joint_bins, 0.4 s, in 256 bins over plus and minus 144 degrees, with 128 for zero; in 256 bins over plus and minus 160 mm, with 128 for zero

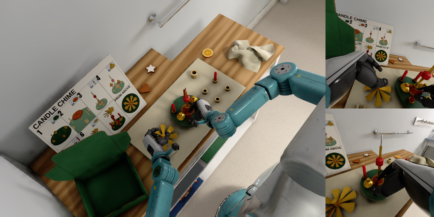R joints 61 16 -89 102 7 -95 146, 504 -22 949, 45 37 -81, 64 -77 1, 13, tips 15 27 124, 15 67 125, 7 43 72. L joints 41 48 -62 112 9 -38 119, 524 118 983, 30 -75 -59, -93 -36 0, 16, tips 15 -25 124, 15 -68 125, 7 -44 74. Torso joints 381. Base. Camera 117 328 2027, 40 -24 -88, -69 -72 -12

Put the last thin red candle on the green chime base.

129 131 128 133 129 126 128 36 128 127 128 128 128 128 127 128 129 128 128 128 128 128 128 128 40 128 128 128 128 128 128 128 128 128 129 128 128 128
